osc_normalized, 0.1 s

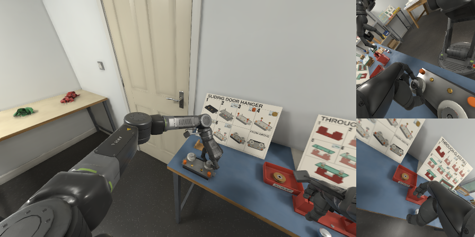R 437 -209 136, 0 0 -100, 98 -20 -1, 56, tips 15 11 124, 24 82 125, 6 82 125, -10 40 66, -21 39 59. L 498 126 42, 0 1 -100, 48 88 1, 17, tips 23 -26 107, 17 -70 109, 7 -45 63, -10 -43 56, -22 -42 51. Base. Camera 79 46 578, 71 44 -54, 52 -85 -1

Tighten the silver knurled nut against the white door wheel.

[0.000, 0.000, 0.000, 0.000, 0.000, 0.000, -0.17, 0.000, 0.000, 0.000, 0.000, 0.000, 0.000, 0.000, 0.000, 0.000, 0.000, 0.000, 0.000, 0.000, 0.000, 0.000, 0.000, 0.000, 0.000, 0.000, 0.000, 0.000, 0.38, -0.008, 0.001, 0.000, 0.000, -0.010, -0.003, 0.000, 0.001, 0.010, 0.000, 0.000, 0.000, 0.000, 0.004, 0.010, 0.000, 0.000, 0.000]
